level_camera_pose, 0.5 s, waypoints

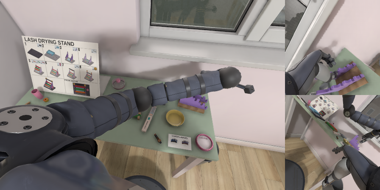R 139 620 -47, -10 94 32, -28 -34 90, 96, tips 15 -13 123, 24 106 124, 6 106 125, -10 40 66, -21 40 59. L 301 499 438, -18 98 12, -34 5 -94, 20, tips 15 -30 124, 24 -64 125, 6 -64 125, -10 -40 66, -22 -39 60. Base. Head 33 51. Camera 611, 0 78 62, 100 0 0
R535655238490594532472466590096t500500500i500500500m500500500r500500500l500500500 L575625360482598512466505406020t500500500i500500500m500500500r500500500l500500500 B500500500 E500500

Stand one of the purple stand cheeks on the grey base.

Rt500501500m500499500r500501499 L573638361482598512466505406020 E499500
